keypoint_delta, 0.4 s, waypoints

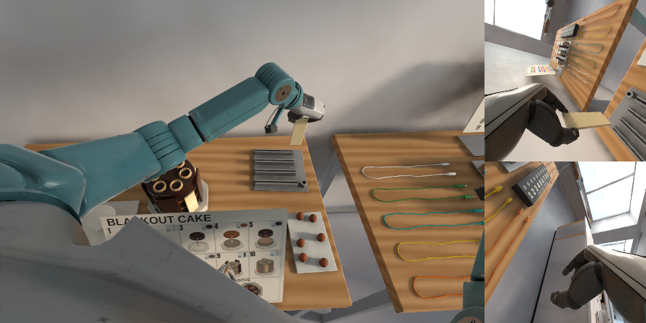R 546 523 92, -17 88 -45, 91 -3 -41, 24, tips 15 20 124, 15 74 125, 7 43 74. L 173 473 522, 1 86 50, -100 0 2, 19, tips 15 -23 124, 14 -70 125, 7 -44 63. Base. Head 31 52. Camera 1608, 0 79 61, 100 0 0

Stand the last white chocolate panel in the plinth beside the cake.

R500500500496500502504500498t500500500i500500500m500500500 L457432484520501500491501499t501485497i502516496m500500500 B500500500 E499500
